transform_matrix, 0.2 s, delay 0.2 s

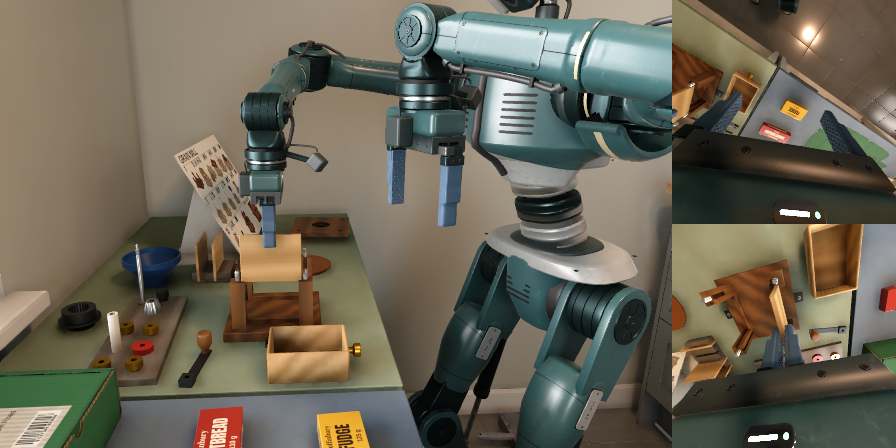R 507 -81 176, 0 0 -100, 34 94 0, 5. L 378 174 281, 0 0 -100, 0 100 0, 110. Base. Camera 735 728 444, -38 -88 -28, -92 40 0
right matrix: -0.939 0.343 0.002 0.507 0.343 0.939 -0.001 -0.081 -0.002 0.000 -1.000 0.176; gripper: 0.005
left matrix: -1.000 0.000 0.002 0.378 0.000 1.000 0.000 0.174 -0.002 0.000 -1.000 0.281; gripper: 0.110
base: 0.000 0.000 0.000

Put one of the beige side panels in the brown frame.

right matrix: -0.939 0.344 0.000 0.507 0.344 0.939 -0.002 -0.081 -0.001 -0.001 -1.000 0.125; gripper: 0.000
